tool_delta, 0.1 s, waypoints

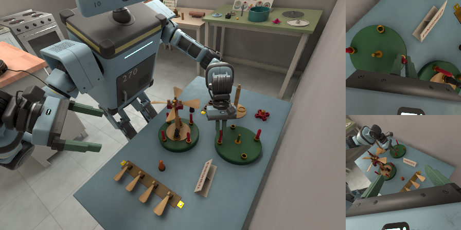R -226 320 298, 78 59 20, 23 1 -97, 110. L 141 601 481, -1 92 -39, -100 0 2, 12. Base. Camera 700, -7 70 71, 99 10 0

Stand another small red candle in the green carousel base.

R500500500500500500500 L496500509500500501488 B499500500
